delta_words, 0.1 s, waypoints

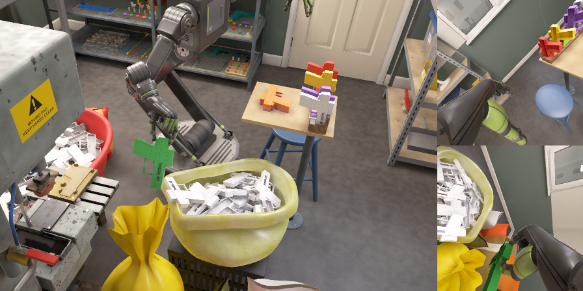R -148 811 975, -13 83 -54, 98 3 -18, 25, tips 15 20 124, 16 73 125, 6 45 62, -10 42 56, -22 42 51. L 413 712 1862, 0 100 0, -88 0 48, 96, tips 15 12 123, 21 -106 124, 4 -106 125, -13 -107 122, -28 -104 102. Base. Camera 975, 3 65 76, 100 -4 0

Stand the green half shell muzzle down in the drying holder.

R right 89 up 18 away 18 tipaway 13 ccw 1 tipright 3 close 16t503525494i503476493m500499501r500501500l500500500 L right 0 tipaway 0 B500500500
